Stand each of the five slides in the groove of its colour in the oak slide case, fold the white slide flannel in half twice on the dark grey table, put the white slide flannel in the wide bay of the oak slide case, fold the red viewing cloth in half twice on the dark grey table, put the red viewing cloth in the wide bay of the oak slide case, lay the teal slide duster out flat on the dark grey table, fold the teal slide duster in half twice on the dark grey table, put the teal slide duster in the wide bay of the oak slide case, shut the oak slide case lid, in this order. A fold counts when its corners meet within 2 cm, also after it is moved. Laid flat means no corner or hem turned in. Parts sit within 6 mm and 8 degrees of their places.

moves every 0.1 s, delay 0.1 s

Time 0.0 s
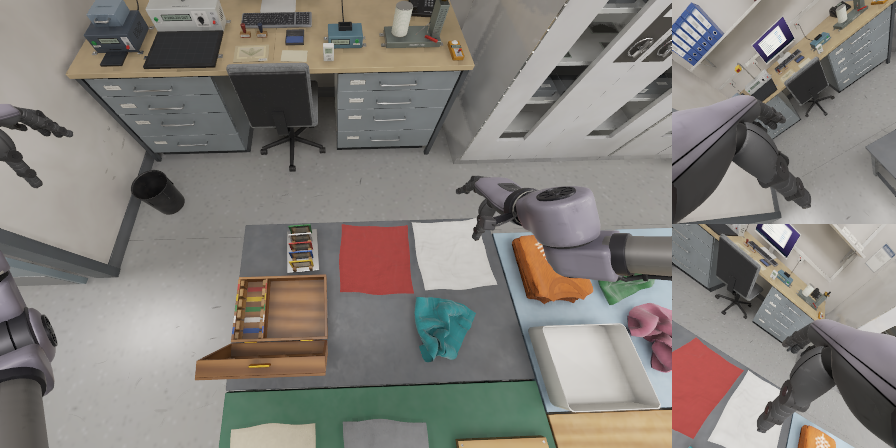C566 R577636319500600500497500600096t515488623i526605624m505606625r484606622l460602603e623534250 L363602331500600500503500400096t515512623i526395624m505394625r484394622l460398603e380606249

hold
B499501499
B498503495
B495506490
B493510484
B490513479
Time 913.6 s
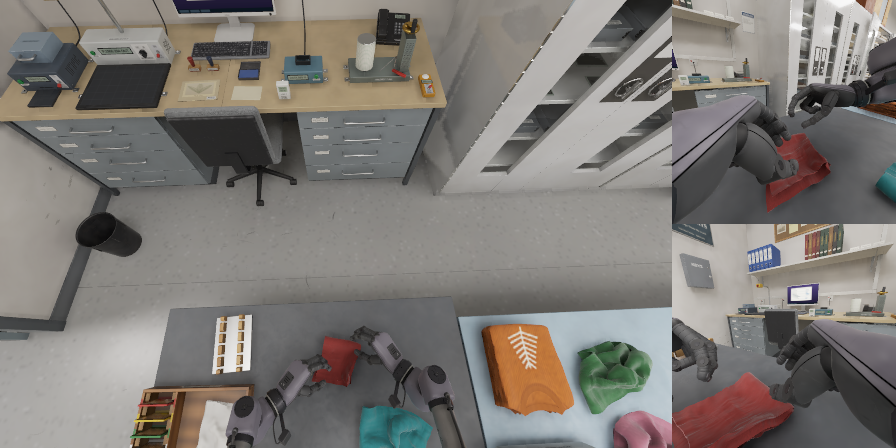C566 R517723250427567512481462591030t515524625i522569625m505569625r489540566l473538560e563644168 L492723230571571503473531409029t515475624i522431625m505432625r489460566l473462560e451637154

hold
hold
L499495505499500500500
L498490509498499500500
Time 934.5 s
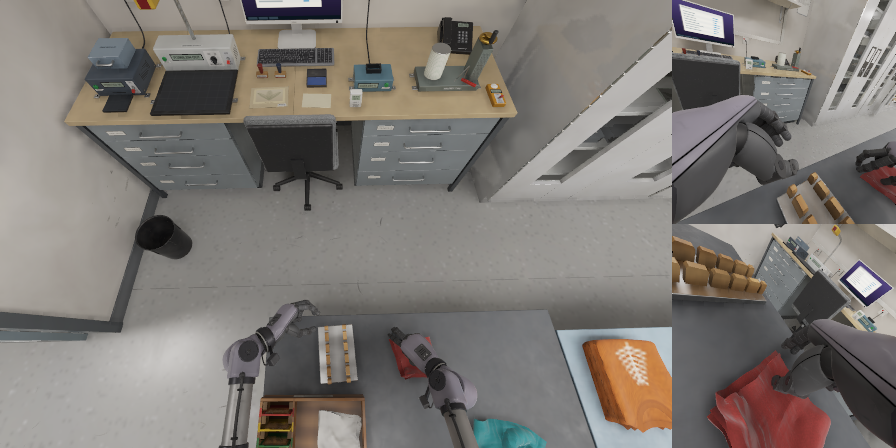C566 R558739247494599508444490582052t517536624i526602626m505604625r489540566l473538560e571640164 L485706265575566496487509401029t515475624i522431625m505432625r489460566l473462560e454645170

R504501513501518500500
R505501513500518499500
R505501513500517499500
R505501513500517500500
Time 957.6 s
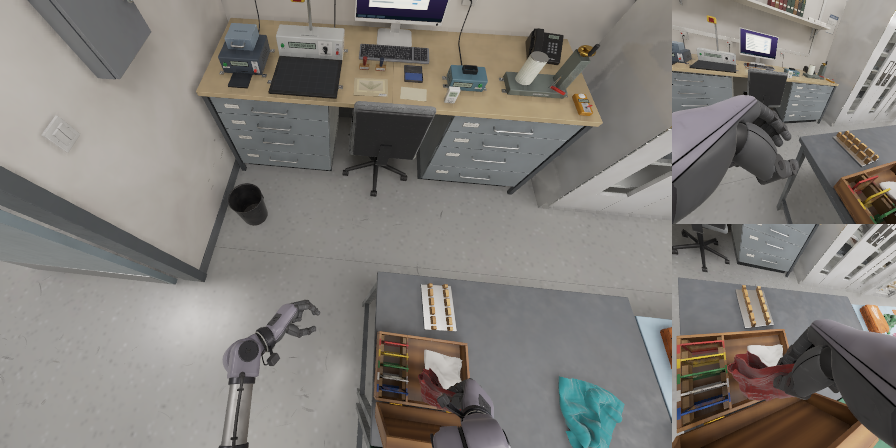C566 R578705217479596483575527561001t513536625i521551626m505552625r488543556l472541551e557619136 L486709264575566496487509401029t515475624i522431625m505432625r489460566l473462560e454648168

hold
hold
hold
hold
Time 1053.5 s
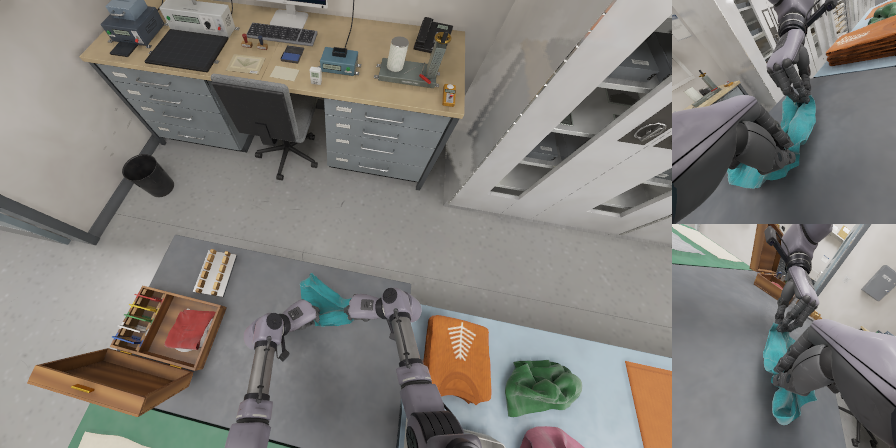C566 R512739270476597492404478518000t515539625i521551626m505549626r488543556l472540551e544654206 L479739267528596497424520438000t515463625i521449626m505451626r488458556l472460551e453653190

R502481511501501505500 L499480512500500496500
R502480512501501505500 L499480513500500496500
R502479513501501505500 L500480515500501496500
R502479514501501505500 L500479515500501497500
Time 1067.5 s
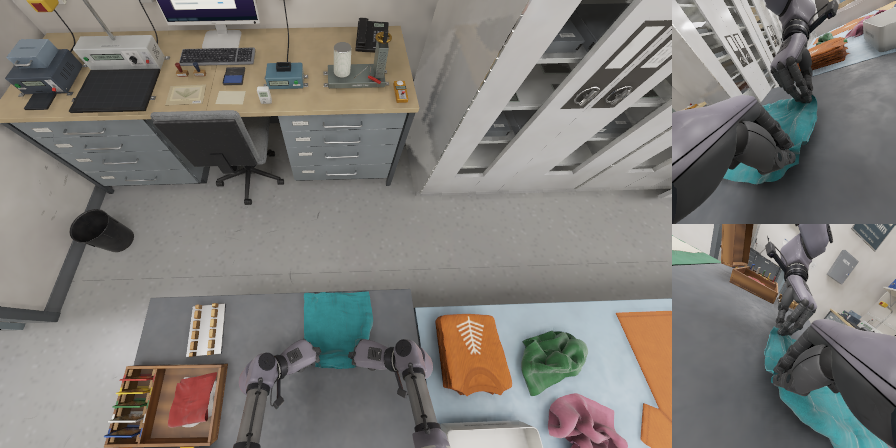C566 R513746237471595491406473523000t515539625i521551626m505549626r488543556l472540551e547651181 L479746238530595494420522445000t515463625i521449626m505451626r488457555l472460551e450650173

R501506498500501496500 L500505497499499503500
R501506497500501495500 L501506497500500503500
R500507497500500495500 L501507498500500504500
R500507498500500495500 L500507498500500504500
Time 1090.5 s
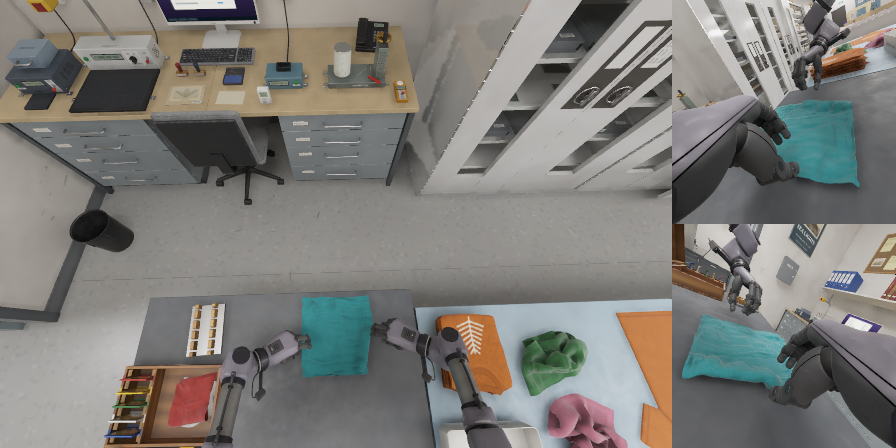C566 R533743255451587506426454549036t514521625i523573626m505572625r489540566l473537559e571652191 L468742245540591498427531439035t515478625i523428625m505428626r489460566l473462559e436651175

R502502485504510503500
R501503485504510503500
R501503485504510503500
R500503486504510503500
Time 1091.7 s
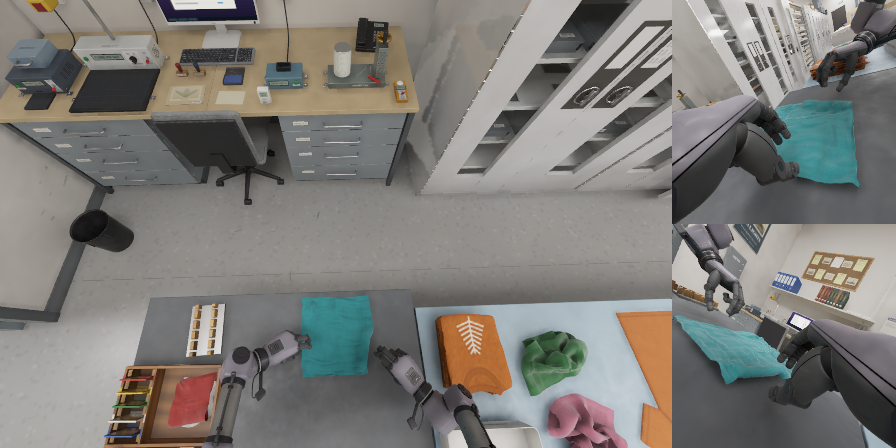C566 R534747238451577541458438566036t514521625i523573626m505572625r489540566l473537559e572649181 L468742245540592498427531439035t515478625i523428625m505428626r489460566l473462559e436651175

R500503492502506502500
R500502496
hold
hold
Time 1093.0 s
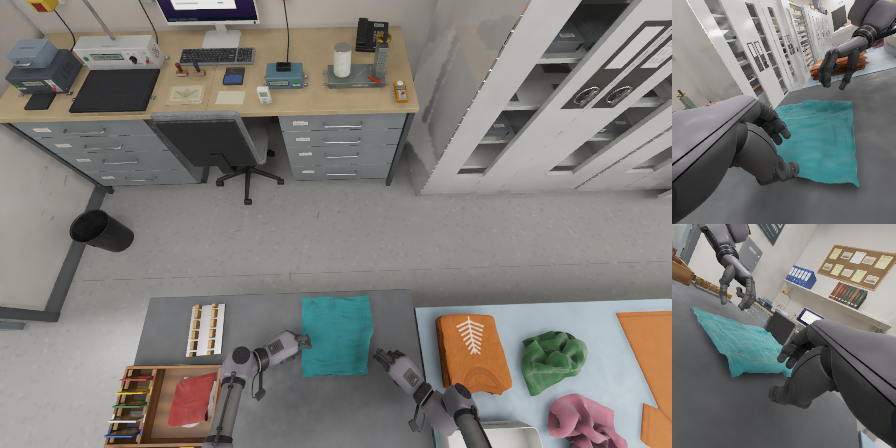C566 R534746237458585533444447564036t514521625i523572626m505572625r489540566l473537559e572646173 L468742245540591498427531439035t515478625i523428625m505428626r489460566l473462559e436651175

R499497504496490490500
R499497505495490489500
R499498505495490489500
R499499505495489489500
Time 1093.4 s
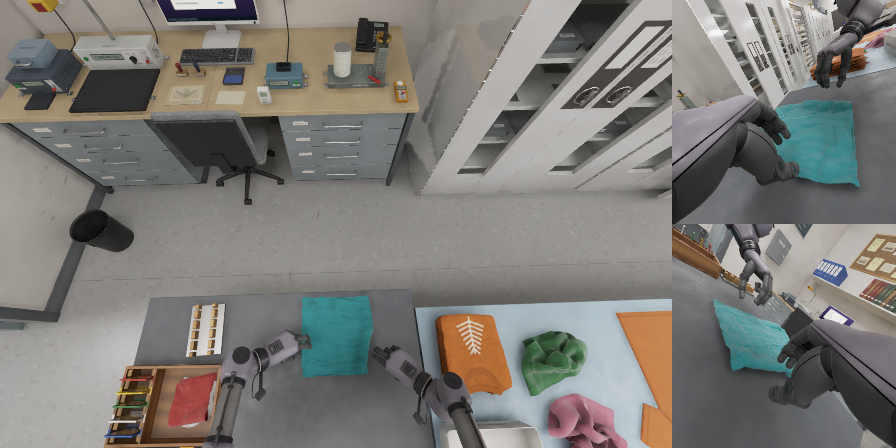C566 R534745238468592522428461557036t514521625i523572626m505572625r489540566l473537559e569645169 L468742245540591498427531439035t515478625i523428625m505428626r489460566l473462559e436651175

R499499505495489488500
R498499505496489488500
R498500504496489488500
R498500504495489488500
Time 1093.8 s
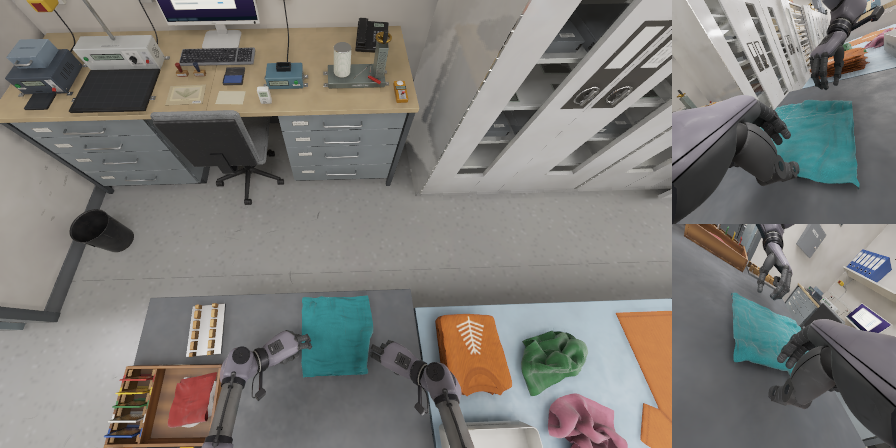C566 R534745240481597511415478547036t514521625i523572626m505572625r489540566l473537559e562646169 L468742245540592498427531439035t515478625i523428625m505428626r489460566l473462559e436651175

R498501504495490489500
R498501505496490490500
R499501504496490490500
R498500504496491490500
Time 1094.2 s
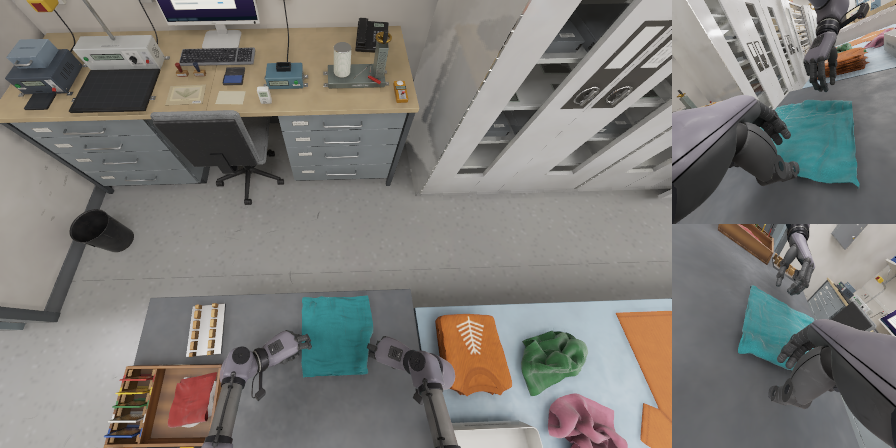C566 R534745242496600503406495534036t514521625i523572626m505572625r489540566l473537559e553648173 L468742245540592498427531439035t515478625i523428625m505428626r489460566l473462559e436651175

R497501503496492491500
R497502503496492492500
R498502503497493493500
R498502502498494494500
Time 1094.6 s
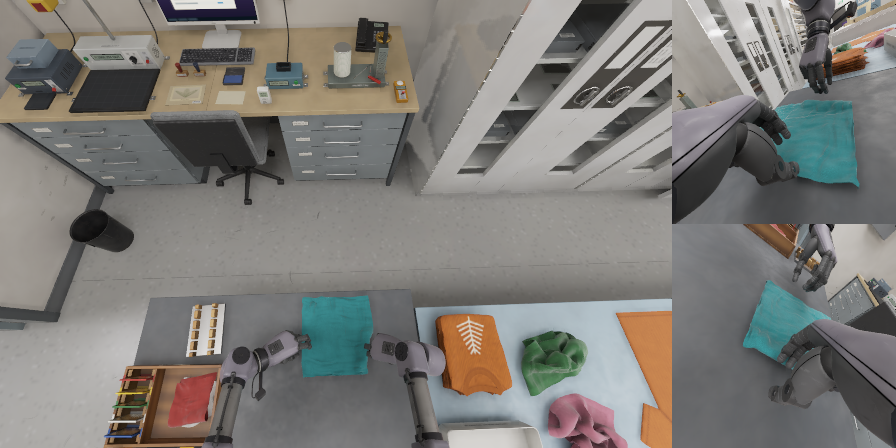C566 R533746243509600497403509521036t514521625i523572626m505572625r489540566l473537559e545650177 L468742245540592498427531439035t515478625i523428625m505428626r489460566l473462559e436651175

R498505501498497496500
R497508501499499498500
R497507500
R496505500
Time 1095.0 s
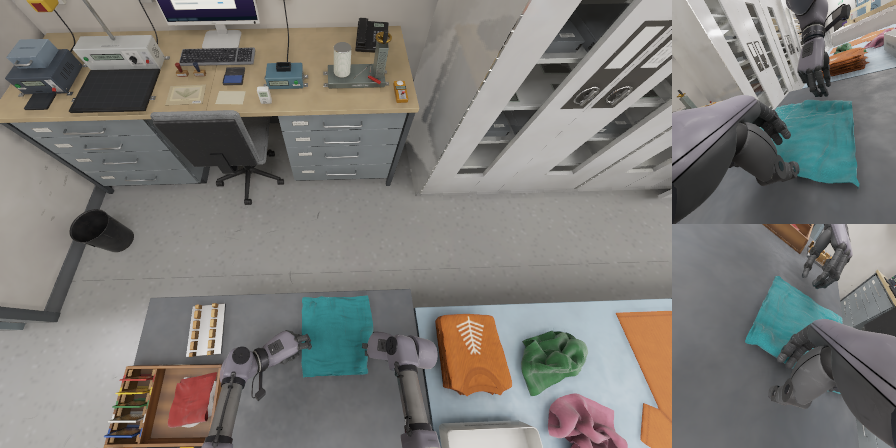C566 R532748243515599496402516515036t514521625i523572626m505572625r489540566l473537559e541650180 L468742245540592498427531439035t515478625i523428625m505428626r489460566l473462559e436651175

R496503500
R496502501
R495501501
R494501501
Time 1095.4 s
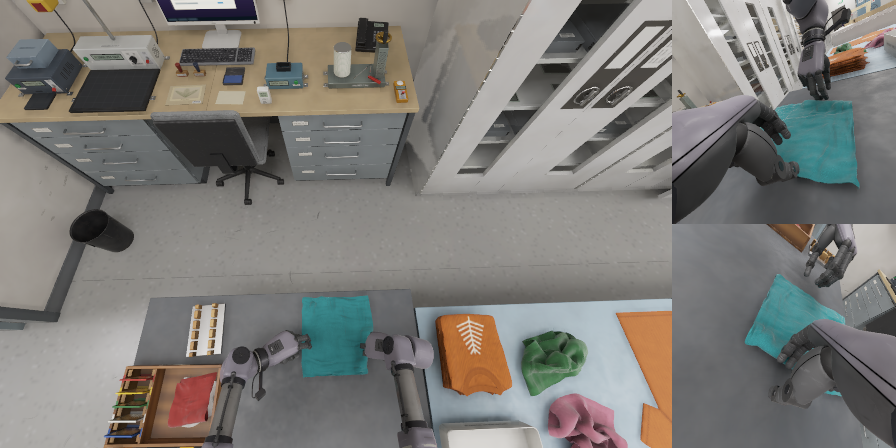C566 R531749243515599496402516515036t514521625i523572626m505572625r489540566l473537559e540651181 L468742245540592498427531439035t515478625i523428625m505428626r489460566l473462559e436651175

R494502501
R495502501
R497501500
hold
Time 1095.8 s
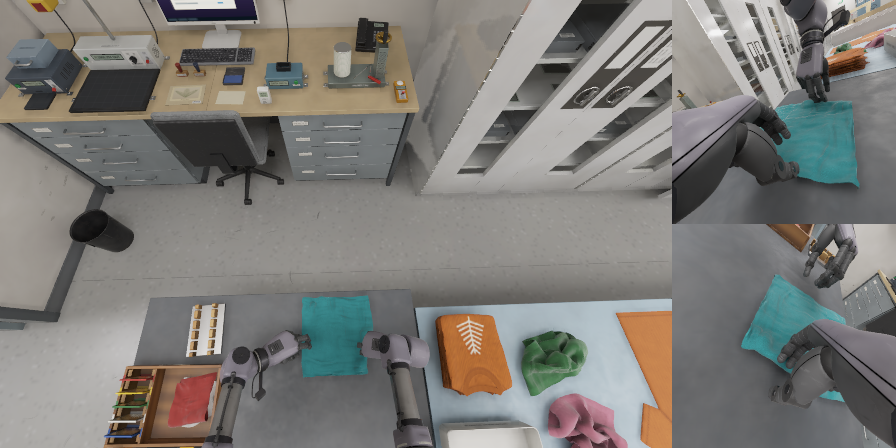C566 R528750244515599496402516515036t514521625i523572626m505572625r489540566l473537559e538651182 L468742245540592498427531439035t515478625i523428625m505428626r489460566l473462559e436651175

hold
hold
R502502500500500502500
R504504499501500504500
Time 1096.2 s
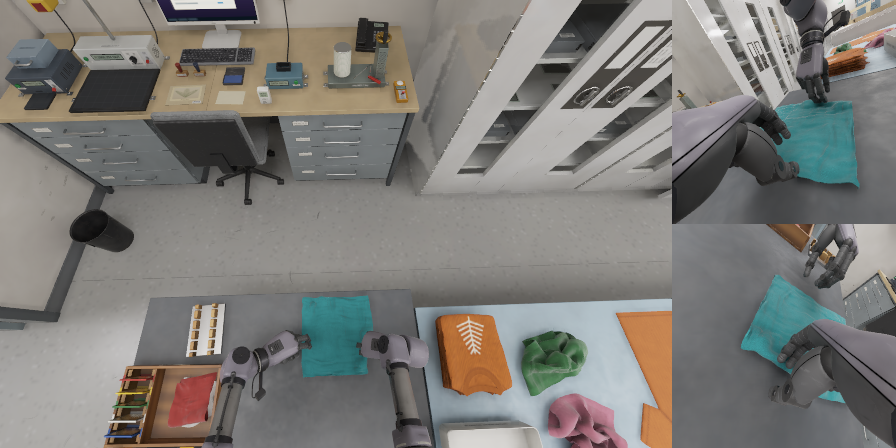C566 R528750244515599496402515515036t514521625i523572626m505572625r489540566l473537559e538650182 L468742245540592498427531439035t515478625i523428625m505428626r489460566l473462559e436651175

R505504500501500505500
R504504500501500505500
R502504500501500504500
R500503499500500503500
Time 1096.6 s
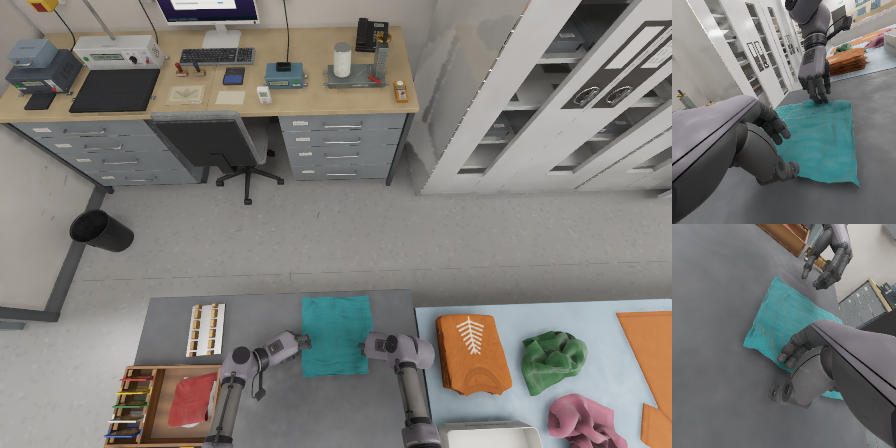C566 R530752244508600497402509516036t514521625i523573626m505572625r489540566l473537559e543651183 L468742245540592498427531439035t515478625i523428625m505428626r489460566l473462559e436651175

R497502500500500502500
R496501501500500502500
R494501501500500502500
R494501501501500502500
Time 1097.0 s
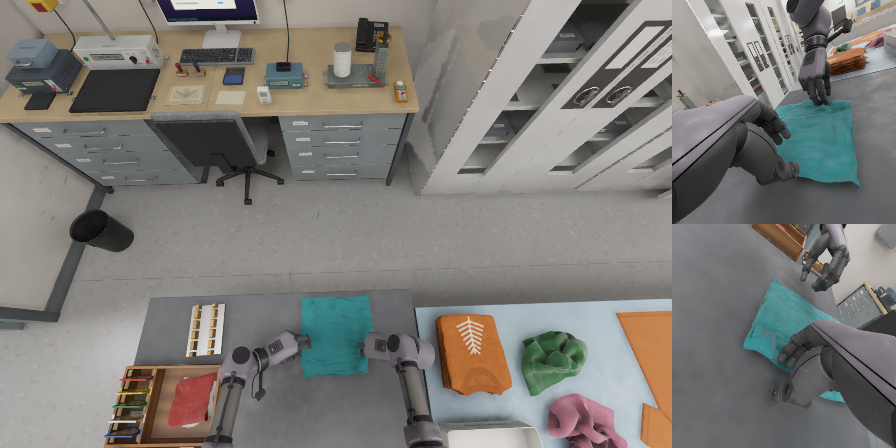C566 R528753244505600497401505516036t514521625i523572626m505572625r489540566l473537559e544652184 L468742245540592498427531439035t515478625i523428625m505428626r489460566l473462559e436651175

R493501501501500503500
R494500500t501500499
R497500500500500501500
hold
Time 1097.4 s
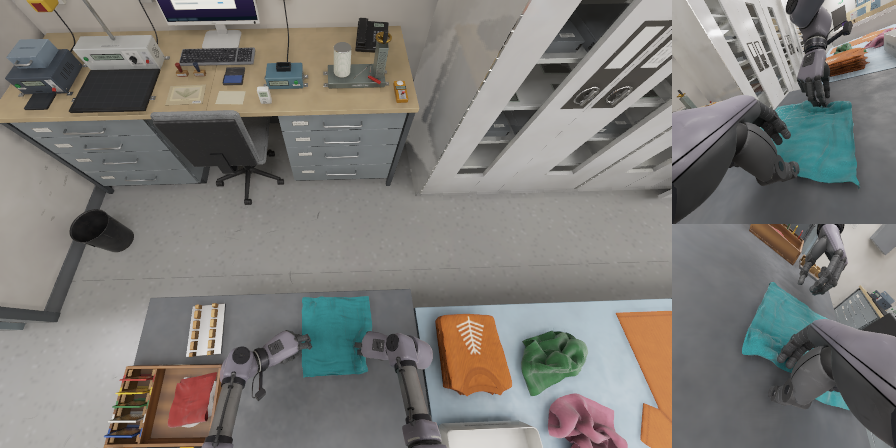C566 R526753244502600498401502516036t515522624i523572626m505572625r489540566l473537559e543652184 L468742245540592498427531439035t515478625i523428625m505428626r489460566l473462559e436651175

hold
hold
R498500501
R496500501500500501500
R495500501
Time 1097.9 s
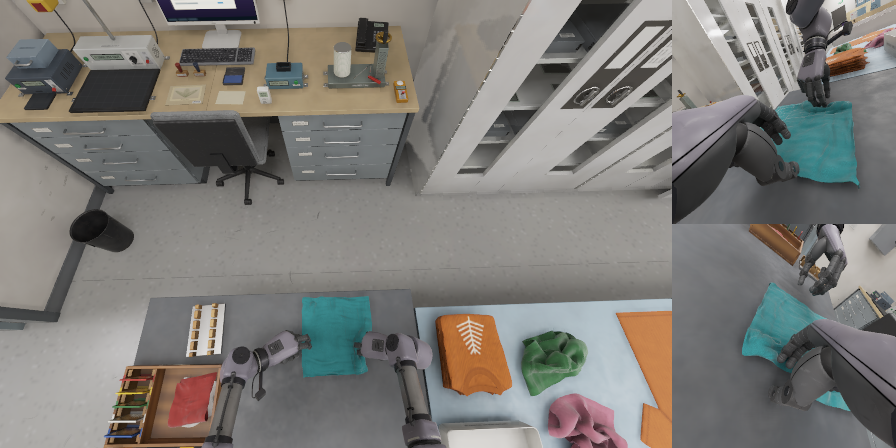C566 R525753244501600498401502516036t515521624i523572626m505572625r489540566l473537559e543652185 L468742245540592498427531439035t515478625i523428625m505428626r489460566l473462559e436651175

R495500500
R495500500
R496500501
hold
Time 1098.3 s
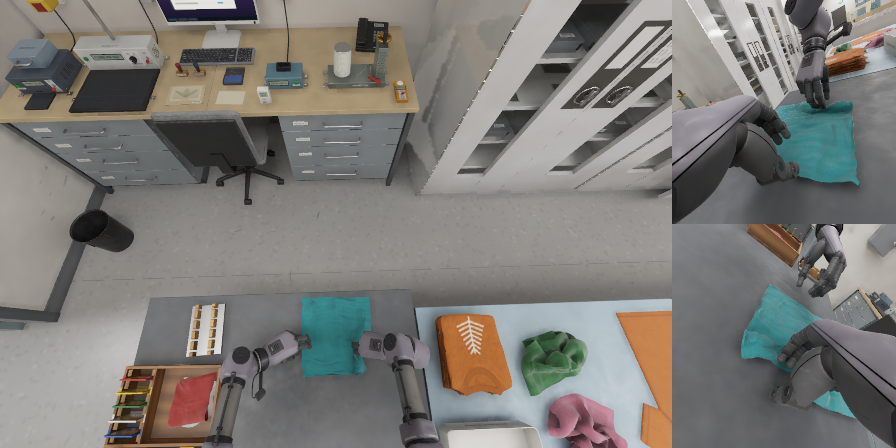C566 R523753244500600498401501516036t515521624i523572626m505572625r489540566l473537559e542652185 L468742245540592498427531439035t515478625i523428625m505428626r489460566l473462559e436651175

hold
hold
R500500500500500498500
R500500500499500496500
R499500500499500495500
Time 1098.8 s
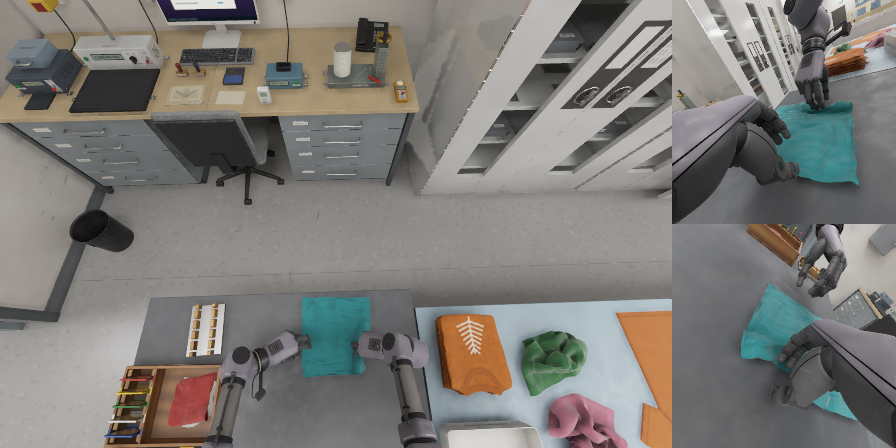C566 R523753245502600498401502516036t515521624i523572626m505572625r489540566l473537559e541652185 L468742245540592498427531439035t515478625i523428625m505428626r489460566l473462559e436651175

R499500500500500495500
R501500500500500496500
R503501500
R504501500i500499499
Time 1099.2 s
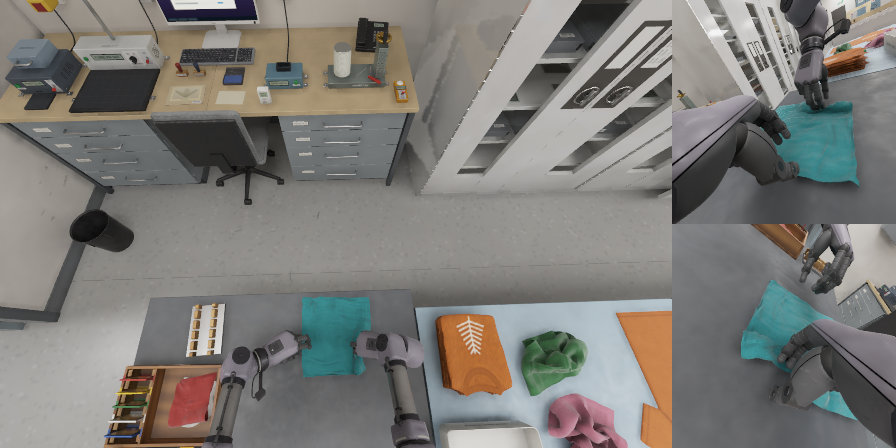C566 R523753245508600497402508516036t515521624i523572626m505572625r489540566l473537559e538651185 L468742245540592498427531439035t515478625i523428625m505428626r489460566l473462559e436651175

R505501499
R505501499
R504500500
R504500500
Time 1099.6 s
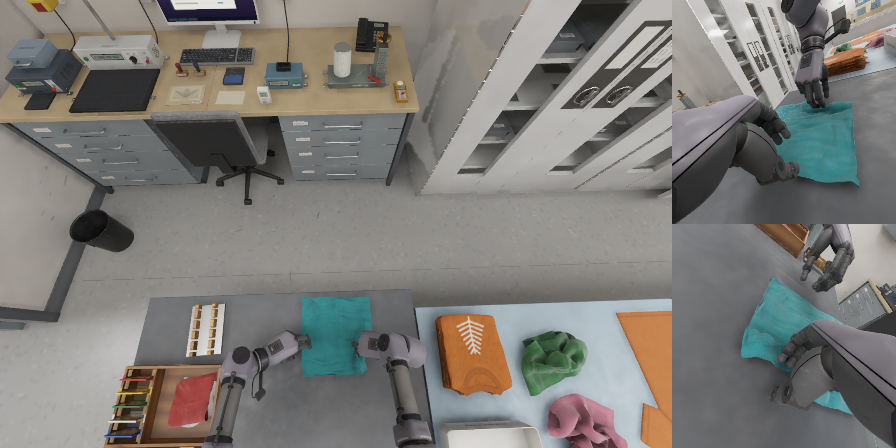C566 R524753245508600497402509516035t515521624i523571625m505572625r489540566l473537559e539651185 L468742245540592498427531439035t515478625i523428625m505428626r489460566l473462559e436651175

R504501500
R504500500499500499500
R504500500i500501500
R503501500i500501501
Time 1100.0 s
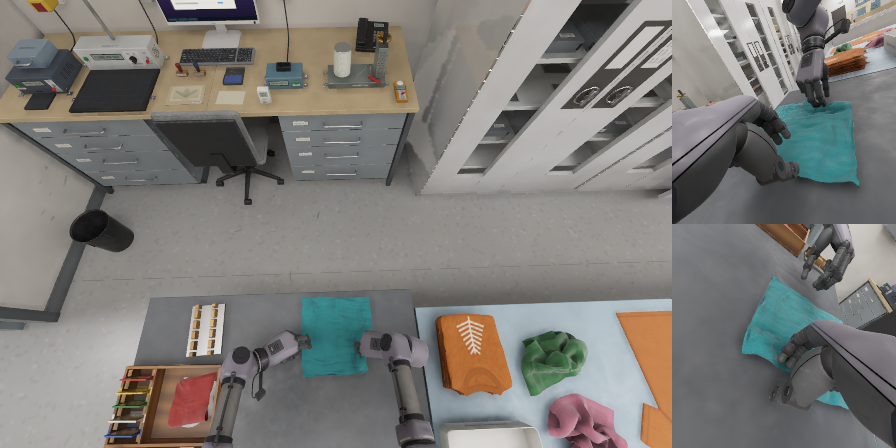C566 R526753245509600497402509515035t515521624i523571625m505572625r489540566l473537559e540652185 L468742245540592498427531439035t515478625i523428625m505428626r489460566l473462559e436651175

R504500500
R504500500
R504501499
R504501499i500499500
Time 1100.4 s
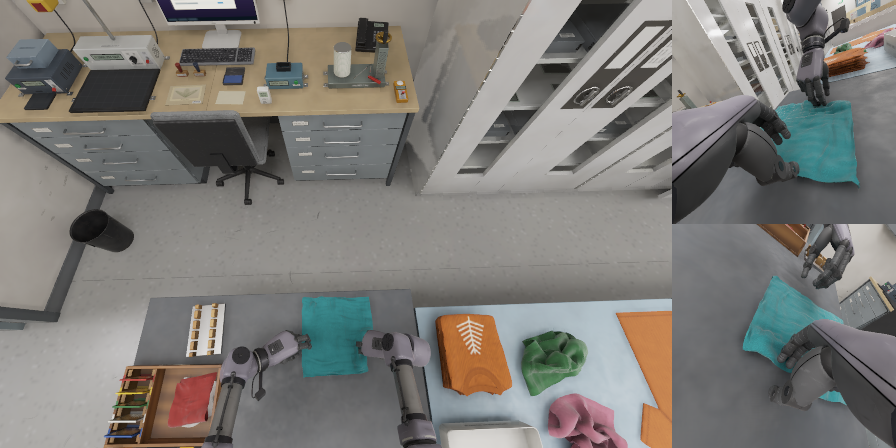C566 R528753245509600496402510515036t515521624i523573626m505572625r489540566l473537559e541652185 L468742245540592498427531439035t515478625i523428625m505428626r489460566l473462559e436651175

R504501499500500499500
hold
R501501500
hold
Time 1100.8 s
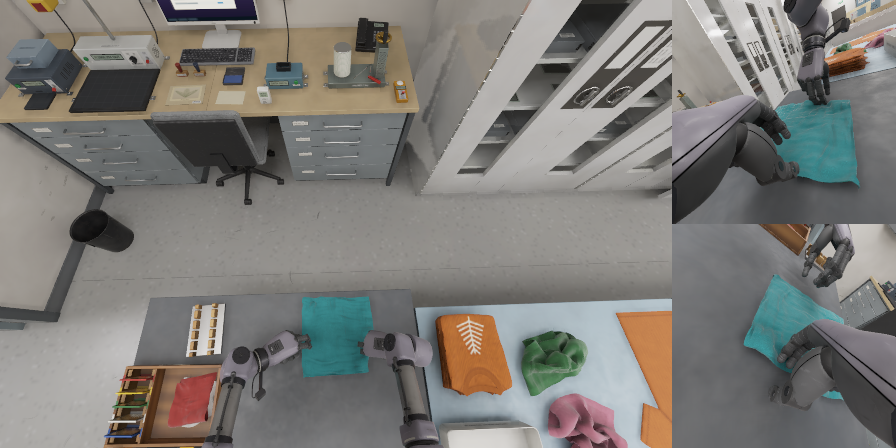C566 R529753245510599496402510515036t515521624i523572626m505572625r489540566l473537559e542652184 L468742245540592498427531439035t515478625i523428625m505428626r489460566l473462559e436651175

hold
R502501500
R503501500
R504501499
R503501499
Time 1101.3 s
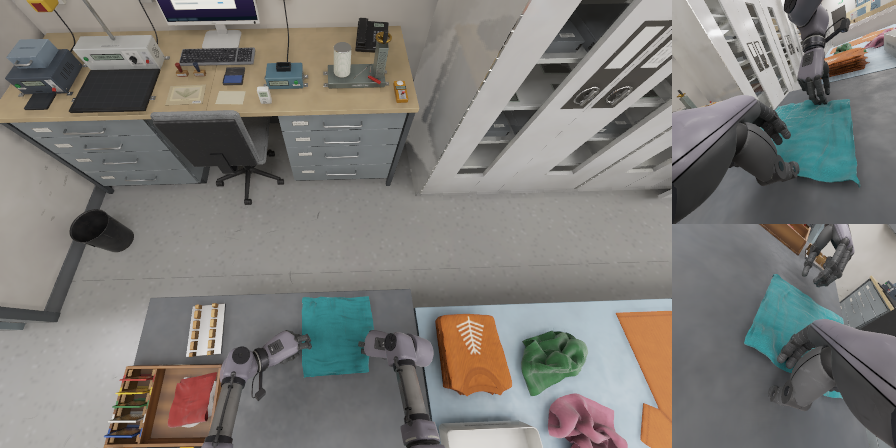C566 R530753245510599496402510515036t515521624i523572626m505572625r489540566l473537559e543652184 L468742245540592498427531439035t515478625i523428625m505428626r489460566l473462559e436651175

R503501499
R504501499
R504501499
R504501500
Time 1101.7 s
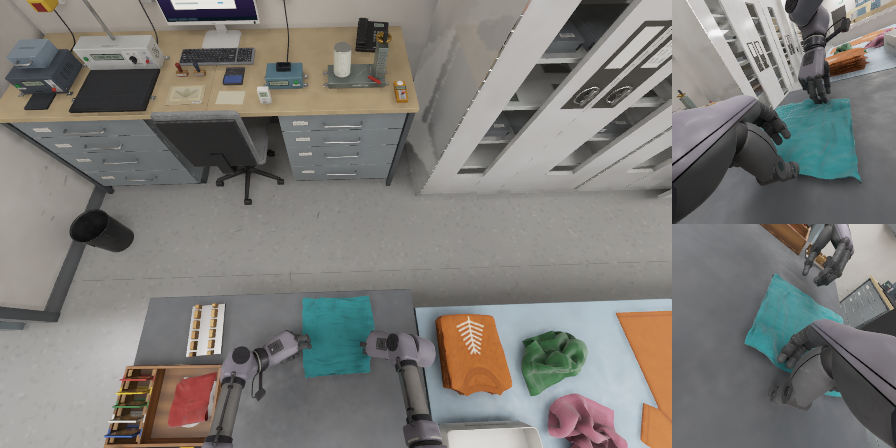C566 R531753245510599496402510515036t515521624i523572626m505572625r489540566l473537559e544652184 L468742245540592498427531439035t515478625i523428625m505428626r489460566l473462559e436651175

R504501500i500500499
R504501500m500499500
hold
hold
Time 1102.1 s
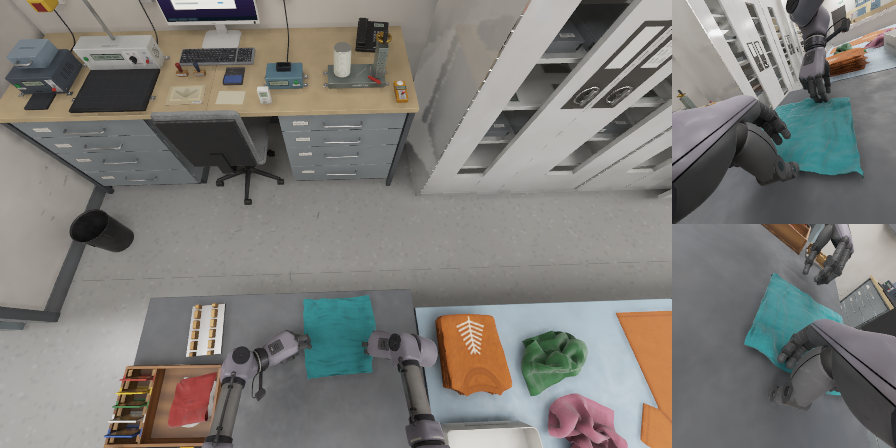C566 R533753245510599496402510515035t515521624i523572625m505572625r489540566l473537559e545652184 L468742245540592498427531439035t515478625i523428625m505428626r489460566l473462559e436651175

hold
R500498499i500500501m500501501
R500496499
R500494500
R500494501m500500499
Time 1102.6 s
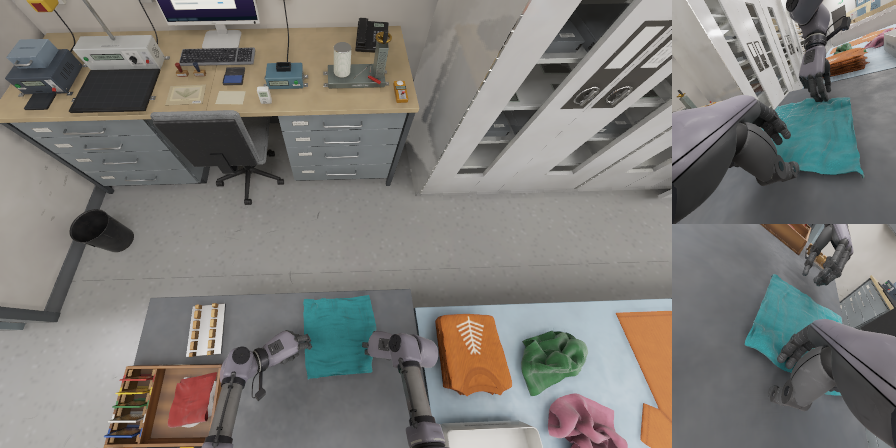C566 R533752244510599496402510515036t515521624i523572625m505572626r489540566l473537559e545652183 L468742245540592498427531439035t515478625i523428625m505428626r489460566l473462559e436651175

R501495500501503502500
R501496499502506504500
R502495498503508505500
R501495498503509506500
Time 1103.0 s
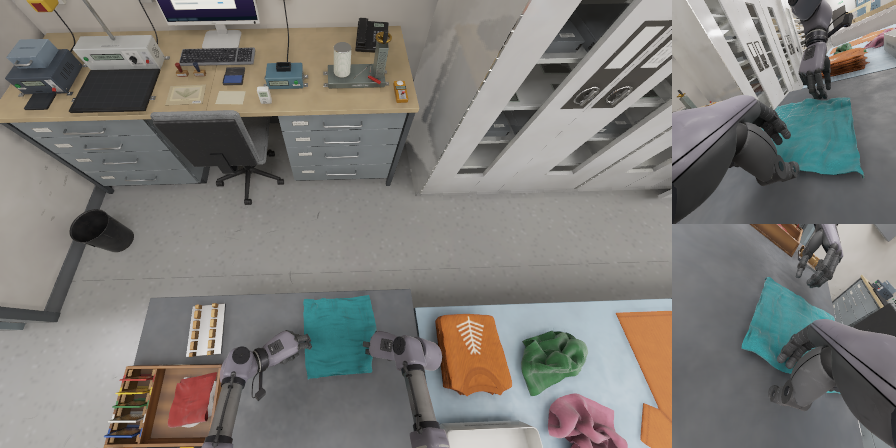C566 R533750244506600498402507521036t515521624i523572626m505572625r489540566l473537559e546651181 L468742245540591498427531439035t515478625i523428625m505428626r489460566l473462559e436651175

R501495498504510507500
R501495498504511508500
R502495497504512508500
R502496497504512508500
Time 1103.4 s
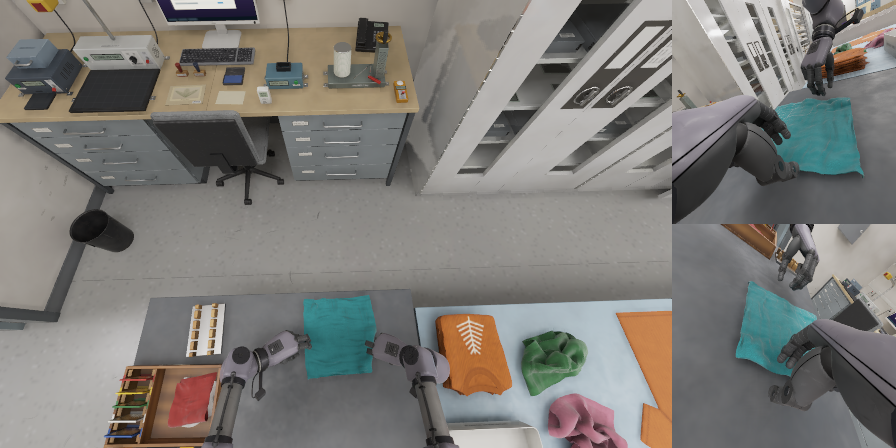C566 R533747243496600503407495536036t515521624i523572626m505572625r489540566l473537559e551649175 L468742245540591498427531439035t515478625i523428625m505428626r489460566l473462559e436651175

R501496496504512508500
R501497496504512509500
R501499495505513509500
R501499495505513509500
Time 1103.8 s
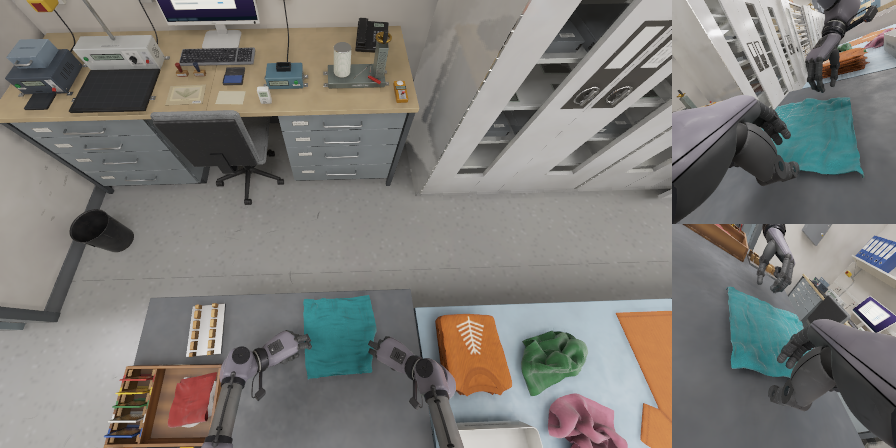C566 R533746242484598511417481552036t515521624i523572626m505572625r489540566l473537559e557647170 L468742245540591498427531439035t515478625i523428625m505428626r489460566l473462559e436651175

R500499494504513509500
R500499494504512508500
R501500493504512508500
R500500493505512509500
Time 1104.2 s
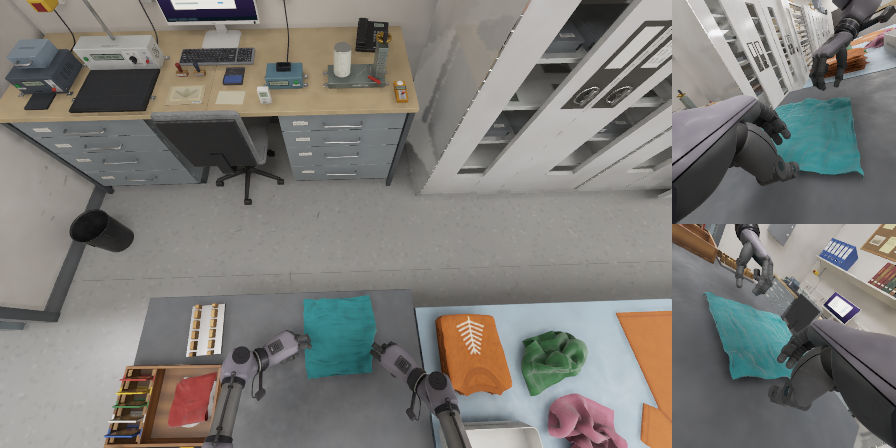C566 R533745240476595521431468565036t515521624i523572626m505572625r489540566l473537559e562644166 L468742245540592498427531439035t515478625i523428625m505428626r489460566l473462559e436651175

R500500494504512508500
R499500494504511508500
R499500493503510508500
R500500494503510507500
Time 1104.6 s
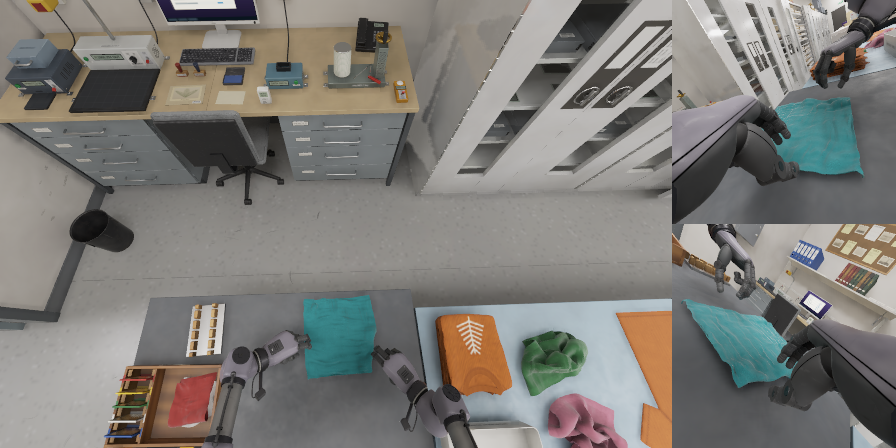C566 R532745237469590531448457573036t515521624i523572626m505572625r489540566l473537559e567643165 L468742245540592498427531439035t515478625i523428625m505428626r489460566l473462559e436651175

R499500495503509506500
R499500496503507505500
R500500498502504503500
hold
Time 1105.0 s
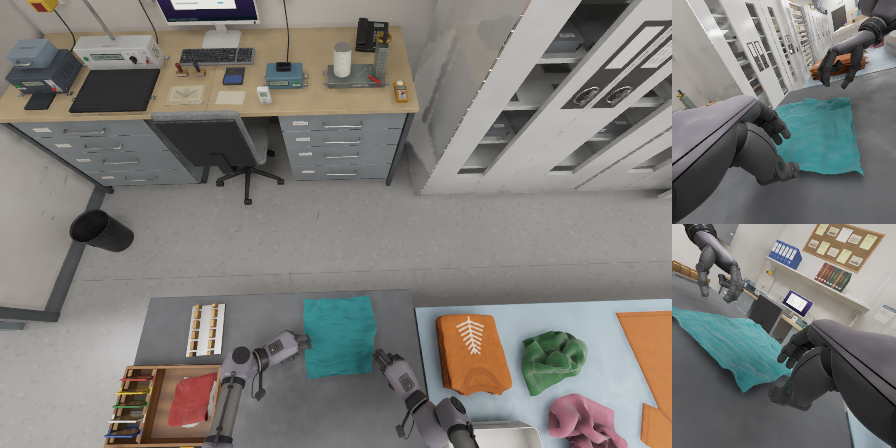C566 R532745236467586538460450577036t515521624i523572626m505572625r489540566l473537559e568643166 L468742245540592498427531439035t515478625i523428625m505428626r489460566l473462559e436651175

hold
hold
R498499499 L504500496
R495498498 L509501492500501501500
R493499497 L512502488
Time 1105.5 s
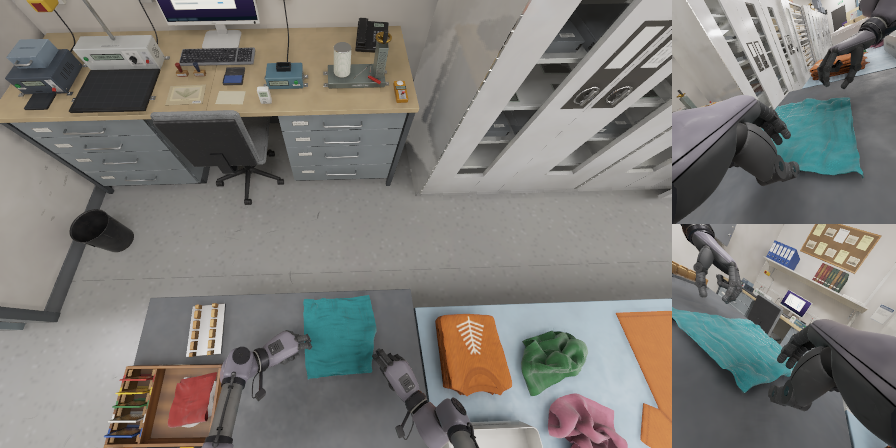C566 R532745236467586539461450577036t515521624i523572626m505572625r489540566l473537559e568643166 L468742244540592498427531439035t515478625i523428625m505428626r489460566l473462559e437651175

R493499497 L512502486500501502500
R492499498 L511502485499502502500
R492499497 L511503484499502502500
R492500498 L508504484500502502500
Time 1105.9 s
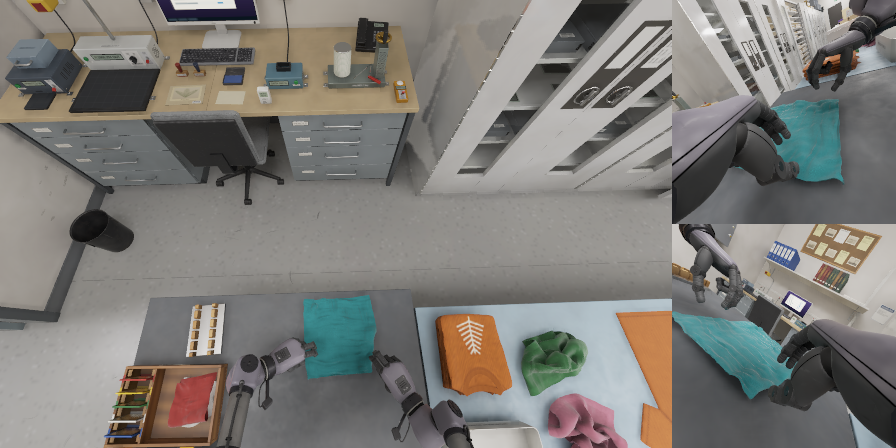C566 R529744234467586539461450577036t515521624i523572626m505572625r489540566l473537559e566643165 L473742238538592496425528441035t515478625i523428625m505428626r489460566l473462559e442649171

R492500498 L506505482500501502500
R492501498 L504506482499501502500
R492502498 L504506483499502502500
R494504499 L503505486
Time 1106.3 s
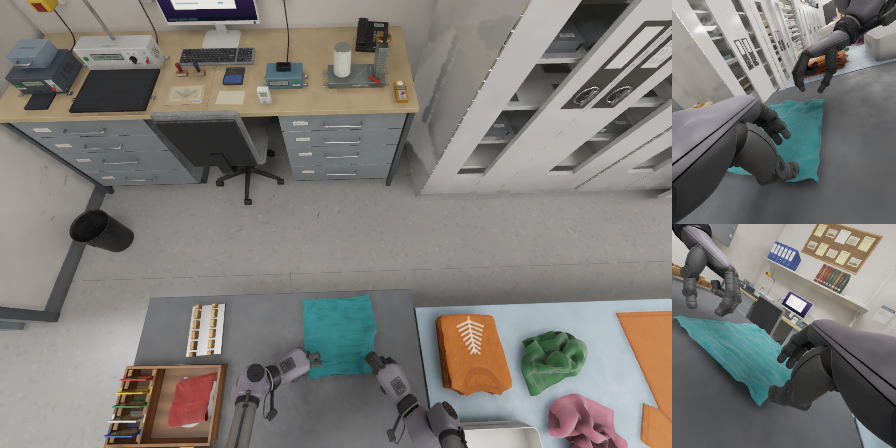C566 R526744233467586539461450577036t515521624i523572626m505572625r489540566l473537559e563643164 L476745231535594495423526442035t515478625i523428625m505428626r489460566l473462559e445648168

R495504500 L502505489500501501500
R497505500 L501507494
R499506499 L502508498
R500506500 L503508502
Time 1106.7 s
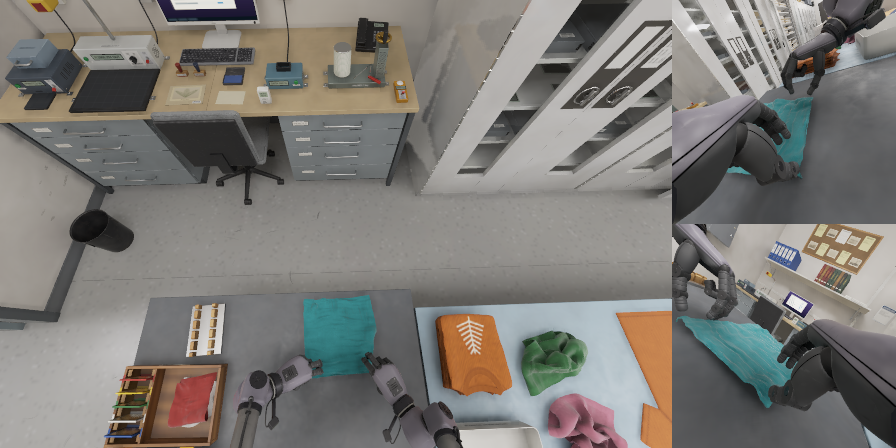C566 R523746233466586539461450577036t515521624i523572626m505572625r489540566l473537559e562644166 L477747226533594494421524443035t515478625i523428625m505428626r489460566l473462559e446647166

R499506501 L503507503
R500505500 L503505503
R500505500 L504504503
R501505500 L504504503
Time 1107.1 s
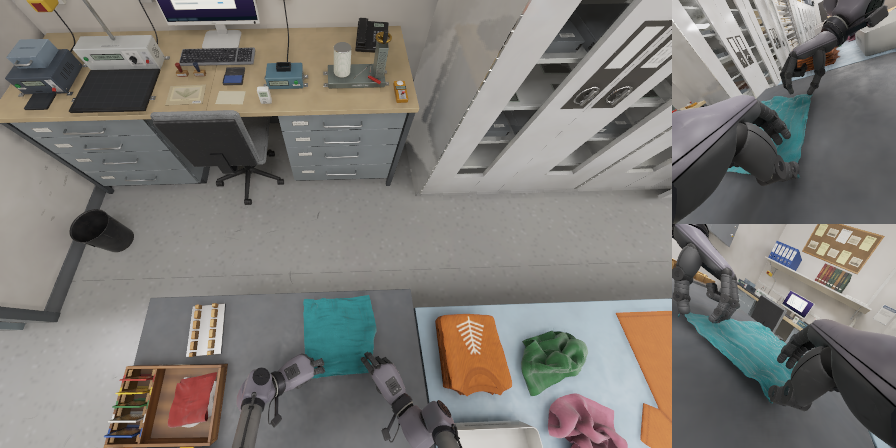C566 R523749233466586539461450577036t515521624i523572626m505572625r489540566l473537559e561646168 L478750227534594494421524443035t515478625i523428625m505428626r489460566l473462559e447648169

R500504501 L504504503
L502503502
R500502499 L501502500
hold
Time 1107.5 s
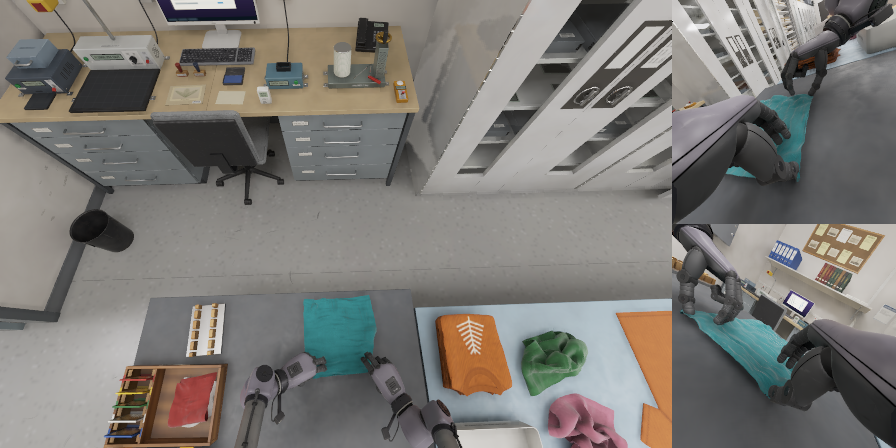C566 R523750233467586539461450577035t515522624i523572626m505572625r489540566l473537559e561647170 L480752228533594494421524443035t515478625i523428625m505428626r489460566l473462559e448649171

Rt499499501
hold
Lt500501500
hold
R501501499
R503502498t499497500
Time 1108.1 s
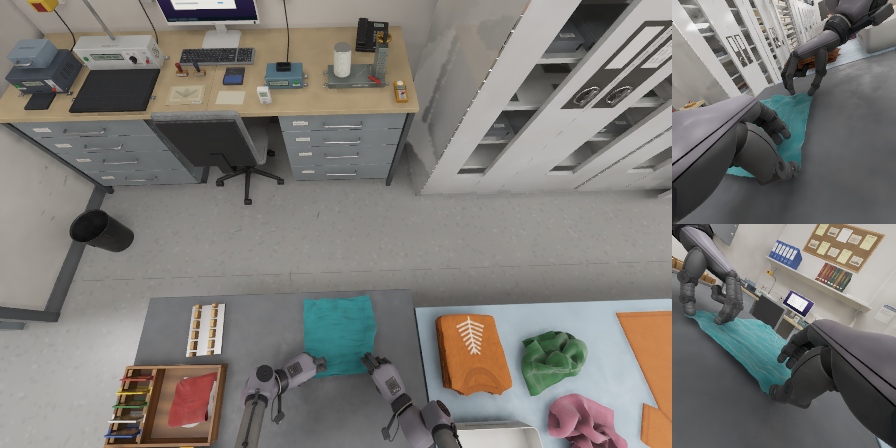C566 R523751233467586539461450577034t515524624i523572626m505572625r489540566l473537559e561647170 L480752228533594494421524443035t515478624i523428625m505428626r489460566l473462559e448649171

R504502498t499496500
R505502499 Lt500502500
R505501499t499494501
R505501499t499493501
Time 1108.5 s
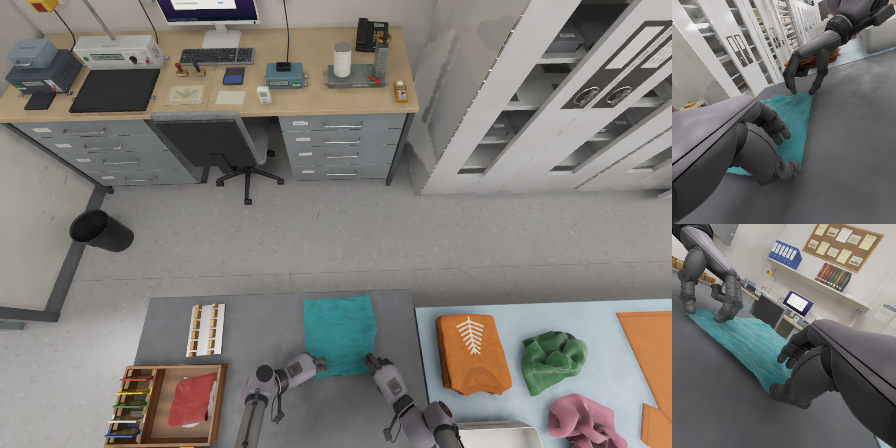C566 R525751232466586539461450577032t516525624i523572626m505572625r489540566l473537559e562647171 L480752228533594494421524443035t515478624i523428625m505428626r489460566l473462559e448649171

R505501499t498492501
R505501500t498492501
Rt497491501
hold
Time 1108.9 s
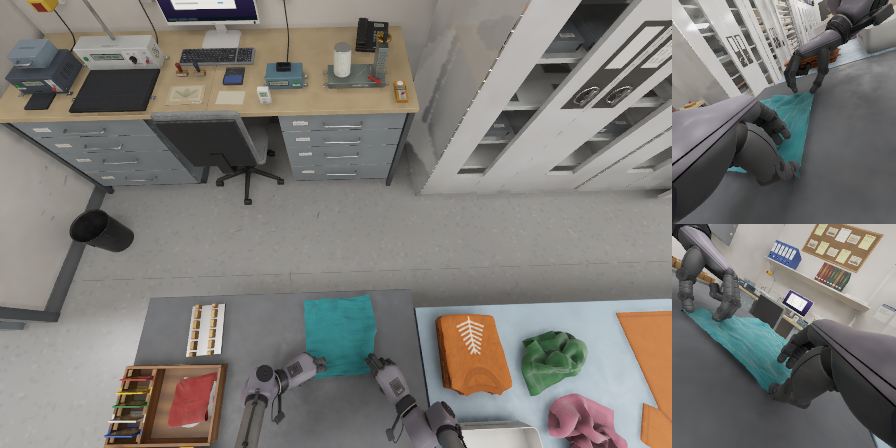C566 R526751232466586539461450577033t517524624i523572626m505572625r489540566l473537559e563647171 L480752228533594494421524443035t516478624i523428625m505428626r489460566l473462559e448649171

Rt497490501
Rt496490501 Lt499503501
hold
R500502500t496489501
R499502500
R499501500t496489501 Lt498504500
R498500500t496489501
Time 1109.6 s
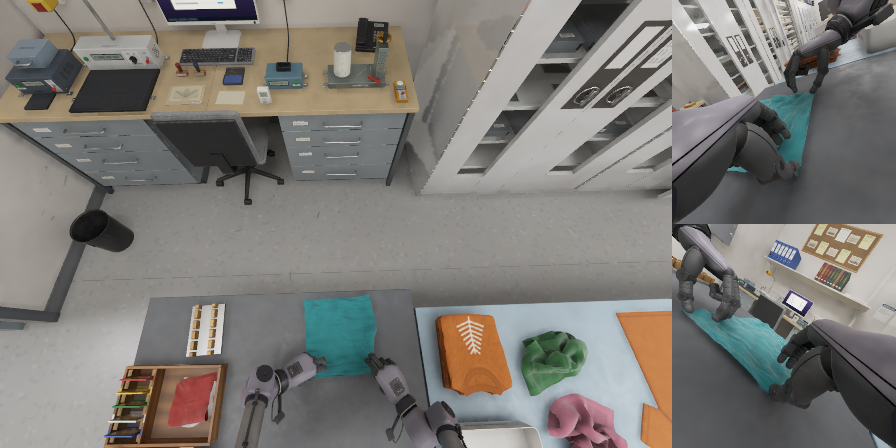C566 R526751232466586539461450577034t516523624i523572626m505572625r489540566l473537559e563646171 L480752228533594494421524443034t516478625i523428625m505428626r489460566l473462559e448649171

R499498500t496489500
R500495500
R502494501500497500500
R503494502501494500500t500499500
